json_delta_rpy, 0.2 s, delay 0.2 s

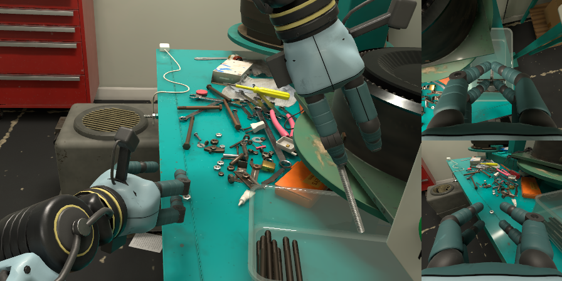R 304 137 82, 48 82 -31, 86 -50 0, 26, tips 19 -21 131, 19 21 131, -19 21 131, -19 -21 131. L 504 25 207, 49 -12 -86, -24 -97 0, 0, tips 19 5 131, 19 -8 131, -19 -10 131, -19 10 131. Camera 293 -324 398, 14 87 -47, 99 -13 6

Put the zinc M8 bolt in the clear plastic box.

{"left": {"position": {"x": 2.9, "y": -0.5, "z": -24.3}, "rotation": {"roll": 0.0, "pitch": -0.5, "yaw": 0.0}}}
